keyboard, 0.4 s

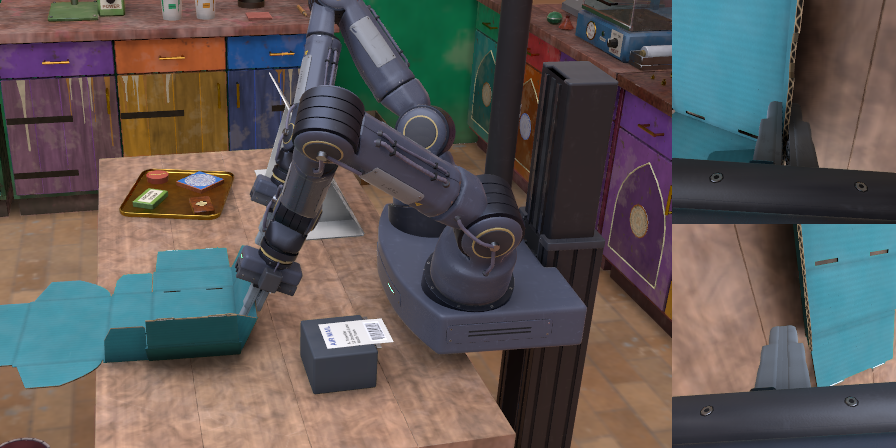R -132 837 1654, -38 91 -18, -91 -40 -8, 0. L -142 878 1431, -40 91 -7, 90 41 14, 3. Base. Camera 923, 1 44 90, 100 -2 0

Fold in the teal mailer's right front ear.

R> a61 f19 s8 L> a1 x3
